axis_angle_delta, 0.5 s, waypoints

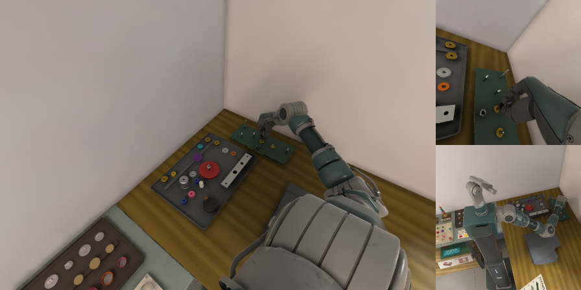R 392 -644 73, 1 -1 -100, 89 -45 1, 2, tips 15 37 124, 24 55 126, 7 54 125, -10 43 56, -22 42 51. Base. Head -46 48. Camera 106 -63 683, 47 -48 -75, -72 -70 0

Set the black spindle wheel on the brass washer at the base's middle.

position: 0.0 0.1 -0.7; rotation: -0.83 -0.55 -0.01 2.6; gripper: 0.0; thumb: 0.1 1.1 -0.4; index: -0.1 -0.6 -0.3; middle: 0.0 -0.5 -0.2; ring: 0.0 0.0 0.0; little: 0.0 0.0 0.0
base: -0.1 0.0 0.0
